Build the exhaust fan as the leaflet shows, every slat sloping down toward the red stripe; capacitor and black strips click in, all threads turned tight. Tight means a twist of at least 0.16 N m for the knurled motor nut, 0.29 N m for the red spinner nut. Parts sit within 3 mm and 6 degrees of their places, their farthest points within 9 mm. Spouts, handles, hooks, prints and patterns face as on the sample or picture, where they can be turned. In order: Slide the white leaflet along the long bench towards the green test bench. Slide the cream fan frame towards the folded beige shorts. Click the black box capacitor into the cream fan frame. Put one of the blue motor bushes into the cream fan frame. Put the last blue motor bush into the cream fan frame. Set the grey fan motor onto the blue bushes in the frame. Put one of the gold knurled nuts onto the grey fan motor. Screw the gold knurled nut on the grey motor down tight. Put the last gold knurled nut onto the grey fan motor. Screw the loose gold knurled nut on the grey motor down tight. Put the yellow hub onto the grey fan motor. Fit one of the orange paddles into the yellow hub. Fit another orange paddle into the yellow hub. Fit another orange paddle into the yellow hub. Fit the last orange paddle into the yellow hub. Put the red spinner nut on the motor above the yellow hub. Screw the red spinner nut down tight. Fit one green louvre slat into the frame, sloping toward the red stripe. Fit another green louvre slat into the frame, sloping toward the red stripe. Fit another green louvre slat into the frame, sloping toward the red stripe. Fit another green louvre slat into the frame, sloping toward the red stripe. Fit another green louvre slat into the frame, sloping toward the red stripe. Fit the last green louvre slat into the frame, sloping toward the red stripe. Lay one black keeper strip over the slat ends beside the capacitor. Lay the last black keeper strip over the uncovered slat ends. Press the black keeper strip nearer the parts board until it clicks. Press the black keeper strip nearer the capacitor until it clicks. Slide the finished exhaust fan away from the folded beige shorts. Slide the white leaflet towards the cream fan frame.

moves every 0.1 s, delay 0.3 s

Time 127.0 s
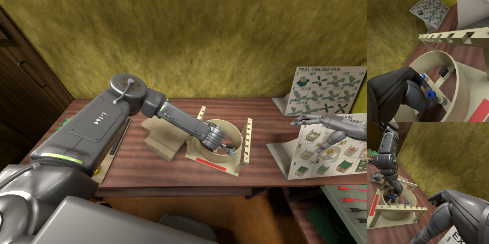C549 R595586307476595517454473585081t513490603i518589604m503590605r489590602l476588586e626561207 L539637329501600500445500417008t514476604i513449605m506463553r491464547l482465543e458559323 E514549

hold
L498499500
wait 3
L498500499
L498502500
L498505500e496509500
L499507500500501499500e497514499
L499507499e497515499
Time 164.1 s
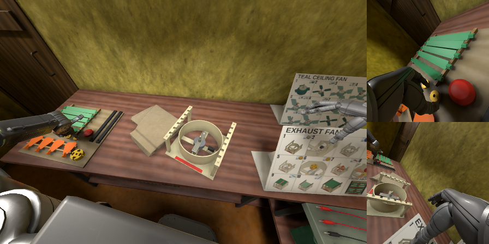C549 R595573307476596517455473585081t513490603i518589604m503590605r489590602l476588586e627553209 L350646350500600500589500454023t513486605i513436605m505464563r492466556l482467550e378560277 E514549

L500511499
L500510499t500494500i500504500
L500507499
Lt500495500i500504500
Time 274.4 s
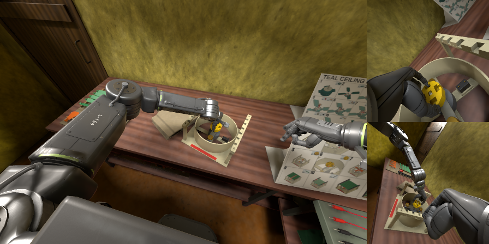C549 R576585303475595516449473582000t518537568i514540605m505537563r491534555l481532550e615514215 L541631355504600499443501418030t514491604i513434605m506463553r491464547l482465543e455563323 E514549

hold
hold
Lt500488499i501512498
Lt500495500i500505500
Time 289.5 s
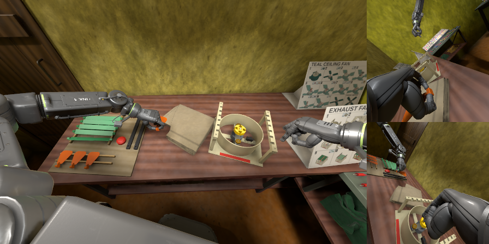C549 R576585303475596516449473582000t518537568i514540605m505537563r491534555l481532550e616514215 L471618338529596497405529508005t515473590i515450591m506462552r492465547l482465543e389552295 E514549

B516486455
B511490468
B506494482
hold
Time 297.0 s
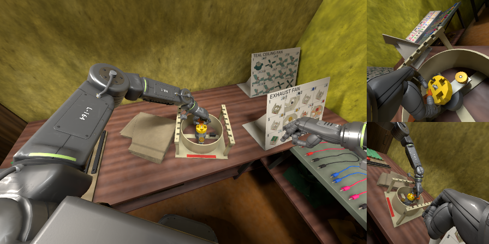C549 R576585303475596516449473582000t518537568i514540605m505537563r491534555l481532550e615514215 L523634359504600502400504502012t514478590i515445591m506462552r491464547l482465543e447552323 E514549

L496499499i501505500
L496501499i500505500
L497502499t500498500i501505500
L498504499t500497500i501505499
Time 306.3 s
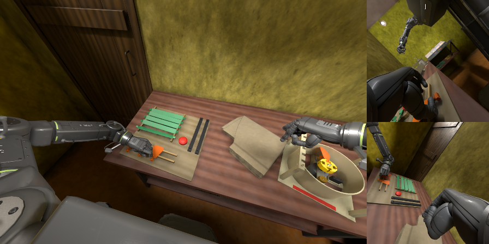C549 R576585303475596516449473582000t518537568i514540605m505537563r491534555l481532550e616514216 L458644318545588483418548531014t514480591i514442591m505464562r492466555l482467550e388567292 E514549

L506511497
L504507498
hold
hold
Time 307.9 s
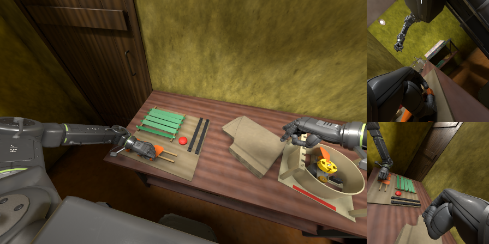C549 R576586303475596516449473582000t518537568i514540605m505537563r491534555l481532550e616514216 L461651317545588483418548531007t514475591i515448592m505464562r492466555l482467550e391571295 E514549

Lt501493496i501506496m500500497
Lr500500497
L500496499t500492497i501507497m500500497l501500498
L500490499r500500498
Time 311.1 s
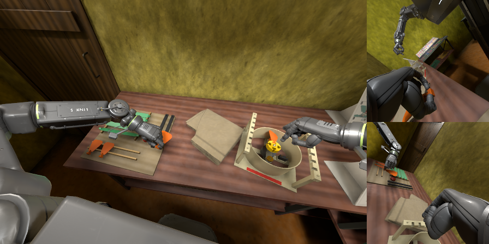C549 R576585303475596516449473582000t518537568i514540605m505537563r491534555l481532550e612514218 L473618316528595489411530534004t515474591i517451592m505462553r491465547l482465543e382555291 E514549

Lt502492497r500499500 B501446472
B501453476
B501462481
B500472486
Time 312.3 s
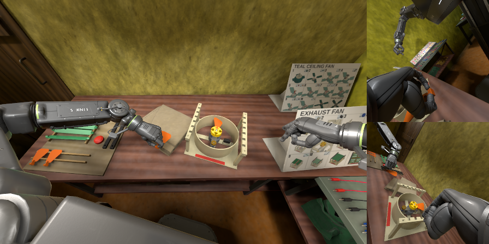C549 R576585303475596516449473582000t518537568i514540605m505537563r491534555l481532550e616514216 L473618316528595489411530534004t516474591i517451592m505462553r491464547l482465543e387555291 E514549

hold
R506499497 L499492499500497500500
R516499495 L502484501501493500500
R531499491 L514478510502487501500
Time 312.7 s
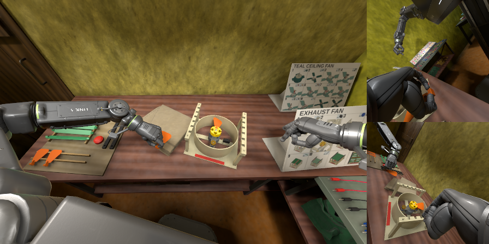C549 R576586303475596516449473582000t518537568i514540605m505537563r491534555l481532550e615514216 L473618316528595490411530534004t516474591i517451592m505462553r491464547l482465543e386555291 E514549

R542499489 L528477522503480501500
R546500488 L543481534503476501500
R544500489 L552485542503473501500
R536500491 L558489547503472501500
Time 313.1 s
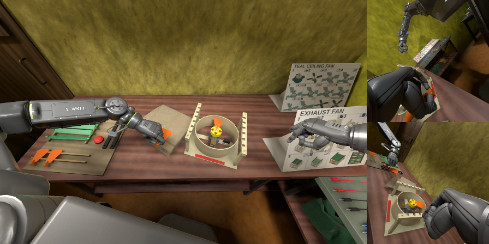C549 R582585302475595516449473582000t518537568i514540605m505537563r491534555l481532550e616515213 L475613318528596493408529526004t516474591i517451592m505462553r491464547l482465543e385554290 E514549

R526500493 L558491547503473502500e560449546
R515500495 L550493539503477501500
L539494531503481501500
L530495525503485501500
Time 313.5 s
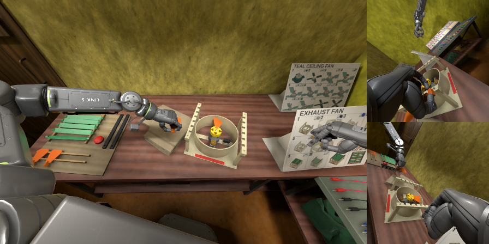C549 R594585299475595516450473582000t518537568i514540605m505537563r491534555l481532550e617518208 L489609330526596502404526502004t516474591i517451592m505462553r491464547l482465543e393548300 E514549

L526495523503487501500
L528496525503486501500e558468511
L533496529503484502500e560476510
L538496533503481503500e562483509
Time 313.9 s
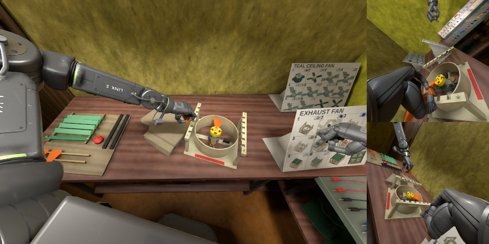C549 R598585298475595516450473582000t518537568i514540605m505537563r491534555l481532550e616518207 L505607343523597510405525479004t516474591i517451592m505462553r491464547l482465543e413531311 E514549

L544496538502478503500e570487507
L551496542502475503500e578492504
L555498542502472503500e584499501
L556503537502469504500e585508497
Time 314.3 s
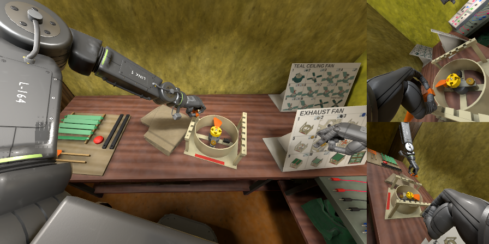C549 R598585298475596516449473582000t518537568i514540605m505537563r491534555l481532550e617518207 L516606353519597516410524463004t516474591i517451592m505462553r491464547l482465543e432522314 E514549

R499499499 L548514519502466504500e573519497
L535527498501465505500e555529500
L517538475500466505500e532538507
L501544460500470504500e515544512
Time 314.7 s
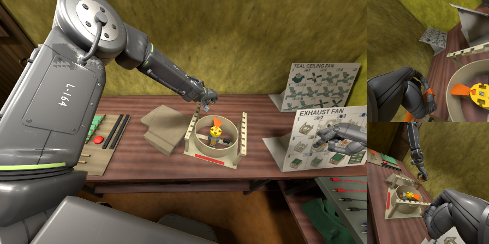C549 R598586298475596516449473582000t518537568i514540605m505537563r491534555l481532550e616518207 L530606365510597521422521441004t516474591i517451592m505462553r491464547l482465543e457520315 E514549

L493543457500475503500e505548514
L491539461500480503500e501547512
L493532472500486502500e500541509
L495525483e500533506
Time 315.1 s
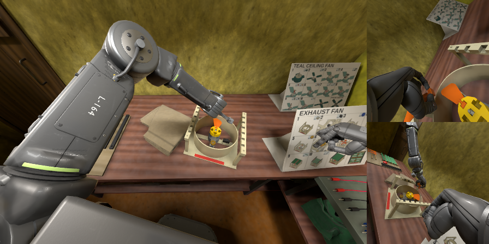C549 R598585298475596516449473582000t518537568i514540605m505537563r491534555l481532550e616518207 L538618360495597523452518414004t516474591i517451592m505462553r491464547l482465543e470530316 E514549

L497517492e498523504
hold
hold
hold
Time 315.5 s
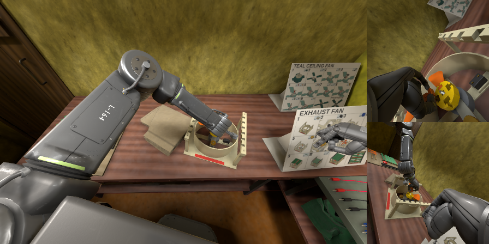C549 R598585298475596516450473582000t518537568i514540605m505537563r491534555l481532550e616518207 L536629351490597522465517408004t516474591i517451592m505462553r491464547l482465543e471543319 E514549

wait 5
R498498499 L498499499
L497499499
hold
R498499499
hold
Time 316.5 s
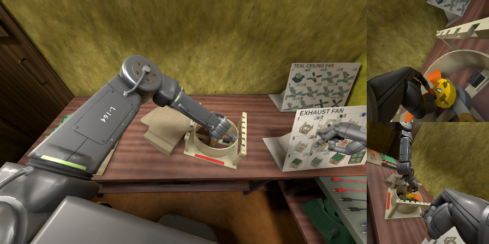C549 R598585298475596516450473582000t518537568i514540605m505537563r491534555l481532550e616518207 L536630351490597522465517408004t516474591i517451592m505462553r491464547l482465543e470546320 E514549

hold
L498502501499498503500
L496504502498496505500e503509500
L496505501e502513501
L497504500e500512501
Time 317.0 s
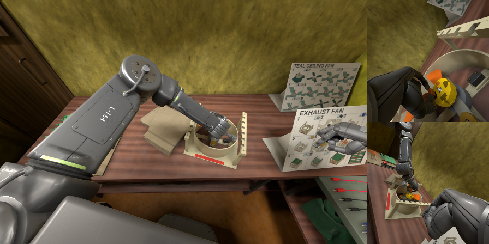C549 R598585298475596516449473582000t518537568i514540605m505537563r491534555l481532550e616518207 L535630351490597522465517408004t516474591i517451592m505462553r491464547l482465543e470546320 E514549

L498503500e497513502
L499502499500499500500e496513502
Le496512502
L500501498
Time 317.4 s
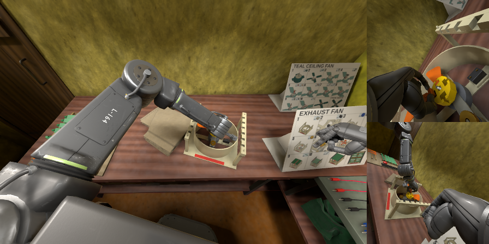C549 R598585298475596516450473582000t518537568i514540605m505537563r491534555l481532550e616518207 L535632351485597520467514407004t516474591i517451592m505462553r491464547l482465543e470549320 E514549

L499501498499500499500
L499501498497500498500
L498501499495499497500
L497501500492499495500
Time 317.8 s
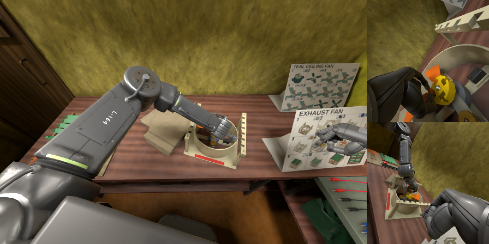C549 R598586298475596516449473582000t518537568i514540605m505537563r491534555l481532550e616518207 L535633351484597520468514406004t516474591i517451592m505462553r491464547l482465543e469553321 E514549

L497502501489499494500e483512504
L497503502488499493500
L497504502489499494500e483516503
L498505502492499495500
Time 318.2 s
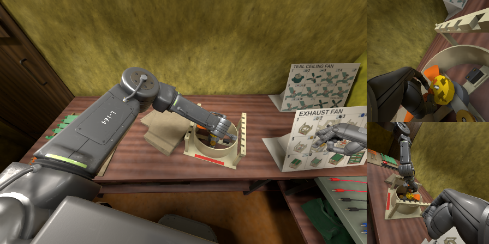C549 R598586298475595516449473582000t518537568i514540605m505537563r491534555l481532550e616518207 L535634351487598515469510405004t516474591i517451592m505462553r491464547l482465543e467554321 E514549

hold
L498503499498500498500
L498501499
hold
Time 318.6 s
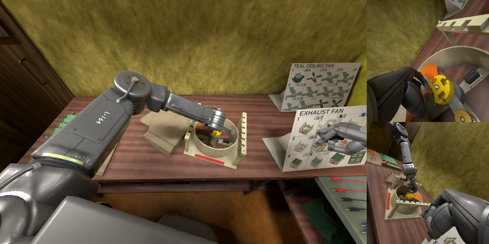C549 R598585298475596516450473582000t518537568i514540605m505537563r491534555l481532550e616518207 L535634351493600503470501404004t516474591i517451592m505462553r491464547l482465543e461558322 E514549

hold
L499499499
hold
hold
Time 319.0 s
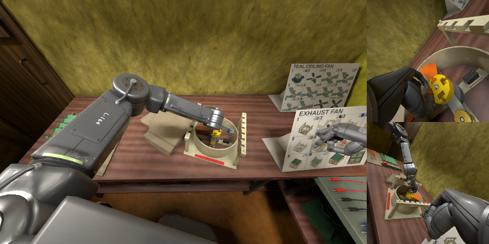C549 R598586298475595516449473582000t518537568i514540605m505537563r491534555l481532550e616518207 L535635351495600500471499404004t516474591i517451592m505462553r491464547l482465543e460559323 E514549

hold
L499500499t501493497i500507496
L498501499t500497499i500503499
Lt500501500i501500500
Li501499500
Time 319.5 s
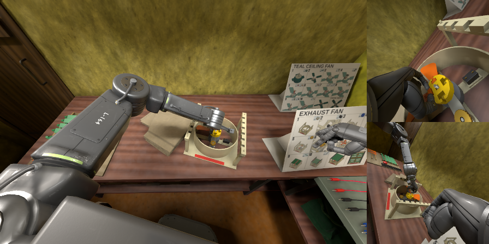C549 R598586298475596516449473582000t518537568i514540605m505537563r491534555l481532550e616518207 L535635351495600500471499404004t516474591i517451592m505462553r491464547l482465543e460559322 E514549

L498499499500500499500t500502500i500498500
L499496499500500497500t500503500i500497500
L499494500500500496500t499505501i499494500
L498493500499500496500t498497500i498502500m500501510r500502508l500502507
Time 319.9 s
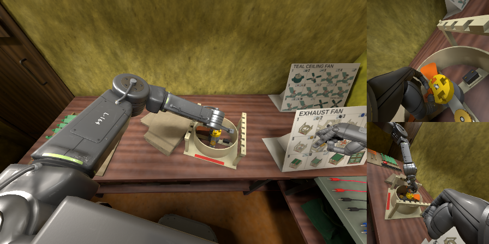C549 R598586298475596516449473582000t518537568i514540605m505537563r491534555l481532550e616518207 L534635351495600500471499404006t516475591i517451591m505462553r491464547l482465543e460559323 E514549

L498494499t499494499i499504500
Lm500500507
L500498498t500496500i501505500
L501500497i500505500
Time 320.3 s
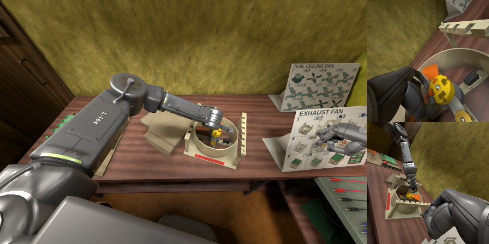C549 R598586298475595516450473582000t518537568i514540605m505537563r491534555l481532550e616518207 L534634351498600500471500404010t515478591i516447592m505463555r491465549l482466545e458559323 E514549

L501501497i500505500l501500500
L500502498t500497500i501504500
L499503499t500496500
L499505499t500495500i500502500
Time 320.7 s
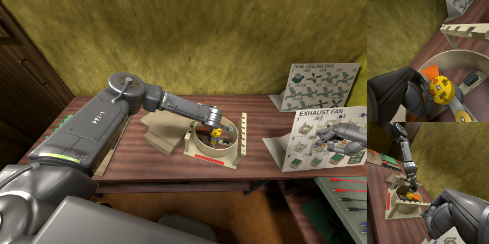C549 R598586298475596516449473582000t518537568i514540605m505537563r491534555l481532550e616518207 L535633351499600499471499404000t515471591i516454592m505463562r491466555l482467550e458558323 E514549

L499505499t500495500
L499505499t500497499i500501499
Lt500497498i500503498m500500499r500500499l500500499
Lt501495496i501506496m500500498r500500498l500500498
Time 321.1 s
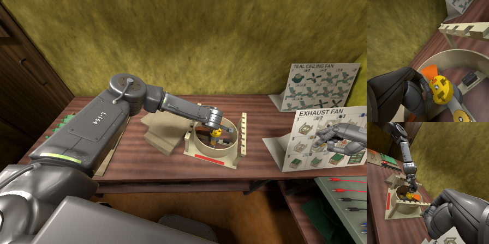C549 R598586298475596516449473582000t518537568i514540605m505537563r491534555l481532550e616518207 L535634351499600499471499404000t515468591i516457592m505463562r491466555l482467550e458559323 E514549

Lt501492495i502508495m500500497
Lt501493496r500500498l501500498
Lm500500497r500500498l501499498
L498501499r500500498
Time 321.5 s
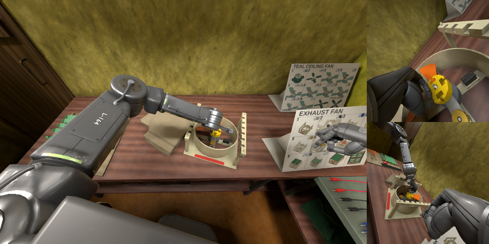C549 R598586298475596516449473582000t518537568i514540605m505537563r491534555l481532550e616518207 L535636351500600499471499404000t515466590i516458591m505463561r491466554l482467549e459560323 E514549

L498498499m500500497r500500498l500500498
L498491499r500500498l500500498
L496483499m500500497r500500498
L493477498r500499498l500499498
Re501501500 L487472497m500500498r500499498e485480502
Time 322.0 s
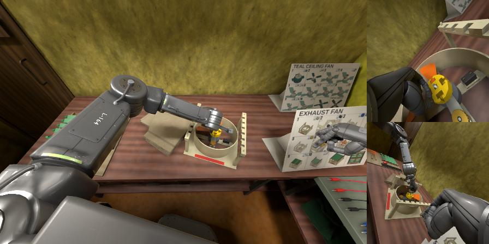C549 R598586298475596516450473582000t518537568i514540605m505537563r491534555l481532550e616518207 L535635351500600499471499404000t515466590i516458591m505463557r492466551l482467546e458560323 E514549

L480466496m500499498r500499498e480476502
Re501501501 L475463495l500499499e473473501
L473462494r500499499e471472499
L476467495500500500500
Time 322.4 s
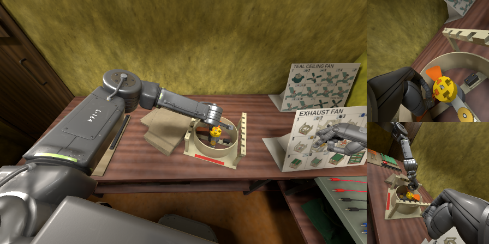C549 R598586298475596516449473582000t518537568i514540605m505537563r491534555l481532550e616518207 L533629350500600500471499404000t515466590i516458591m506463554r492465549l482466544e456556323 E514549

L481473496t500498499i500502499m500500499r500499499l500499499
L487482497t500499499m500500501r500500501l500500501
Li500501499m500501503r500501502l501501502
Lr500501503
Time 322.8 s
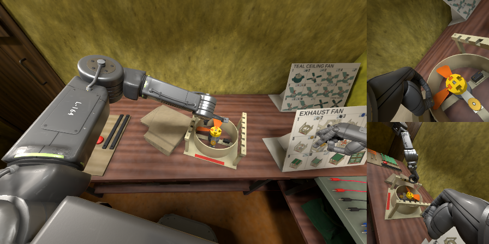C549 R598585298475596516450473582000t518537568i514540605m505537563r491534555l481532550e617518207 L525616349500600500471500404000t515466590i516458591m506462553r492464547l482465543e447547323 E514549

L498498499i501501499m500500503l501501502
Lm500500502
hold
Li500502499r500500501 B500500501
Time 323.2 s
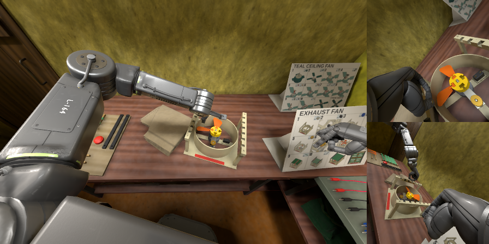C549 R598585298475596516450473582000t518537568i514540605m505537563r491534555l481532550e616518207 L523613348500600500471500404000t514467590i516457591m506463555r492465549l482466545e443544323 E514549

B499503510
B498507527
B497512545
B496515557
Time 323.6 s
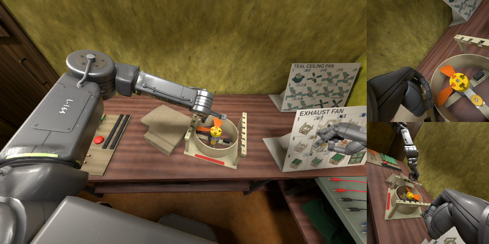C549 R598585298475595516450473582000t518537568i514540605m505537563r491534555l481532550e616518207 L523613348500600500471500404000t514467590i517457591m506463557r492465551l482466546e443544323 E514549

B495516562
B495516560
B496513550
B497509535
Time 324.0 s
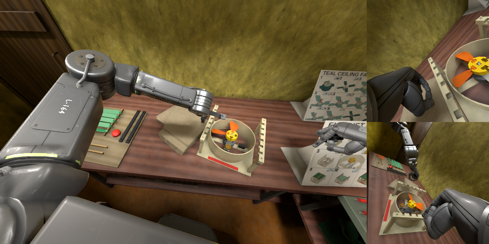C549 R597585298475596516449473582000t518537568i514540605m505537563r491534555l481532550e617518204 L522613348500600500471500404000t514467590i517457591m506463557r492465551l482466546e446544324 E514549

B498504517
hold
hold
hold
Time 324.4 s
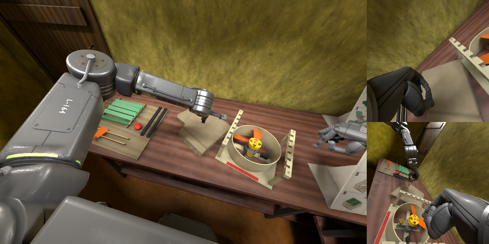C549 R598585298475596516449473582000t518537568i514540605m505537563r491534555l481532550e618518206 L523613348500600500471500404000t514467590i517457591m506463557r492465551l482466546e445544323 E514549

hold
hold
hold
hold
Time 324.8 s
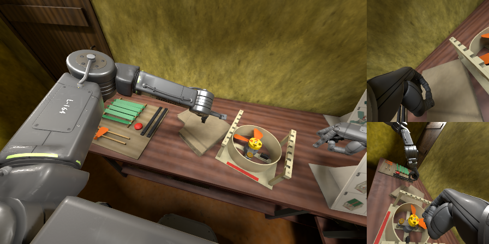C549 R598585298475595516450473582000t518537568i514540605m505537563r491534555l481532550e616518207 L522613348499600500471500404000t514467590i517457591m506463557r492465551l482466546e443544323 E514549

hold
L492501500500498500500t500499499i500501499m500500501l500500501
L481502500499496500500t500504500i499494500m500500503r500500502
L465505501498491500500t500510501i498487501m500500505r500502503l500500501
